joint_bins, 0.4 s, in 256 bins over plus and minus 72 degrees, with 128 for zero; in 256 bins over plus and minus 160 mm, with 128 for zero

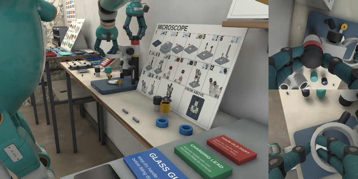R joints 81 54 -80 119 -104 48 -80, 392 -3 156, 13 51 -85, 97 -25 0, 4, tips 0 -10 145, 12 12 147, -12 12 146. L joints 98 23 -73 60 -88 92 -114, 535 -10 228, -1 0 -100, -99 -17 1, 27, tips 0 22 145, 12 -22 146, -12 -23 146. Torso joints 486. Base. Camera 34 -898 305, 46 83 -31, 87 -49 0

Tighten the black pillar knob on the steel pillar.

128 128 128 128 128 128 128 0 128 130 127 128 126 126 128 126 127 128 129 129 128 128 128 51 26 128 128 128 128 128 128 128 128 128 128 128 128 128
